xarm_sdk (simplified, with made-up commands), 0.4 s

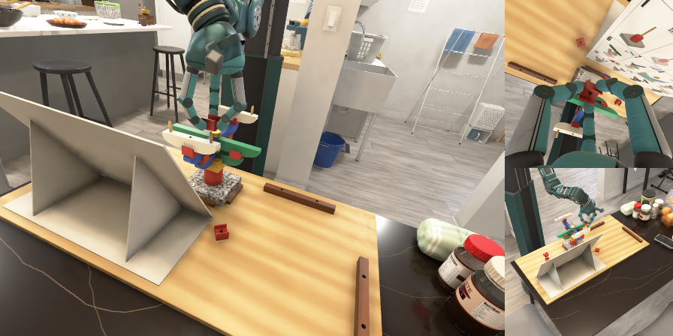R 514 -122 261, -1 -1 -100, -48 -88 1, 25, tips 0 -18 151, 19 11 152, -20 12 152. Base. Camera 955 -104 444, -83 13 -54, 8 99 12
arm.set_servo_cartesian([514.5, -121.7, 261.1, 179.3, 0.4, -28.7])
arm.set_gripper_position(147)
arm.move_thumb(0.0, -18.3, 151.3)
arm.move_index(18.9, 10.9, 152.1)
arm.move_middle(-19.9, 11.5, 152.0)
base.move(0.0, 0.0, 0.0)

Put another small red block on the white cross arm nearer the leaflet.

arm.set_servo_cartesian([514.4, -120.1, 254.9, 177.7, 0.5, -29.2])
arm.set_gripper_position(56)
arm.move_thumb(0.0, -13.7, 149.3)
arm.move_index(4.4, 5.9, 145.1)
arm.move_middle(-4.4, 6.5, 145.5)
base.move(-0.1, 0.0, 0.0)
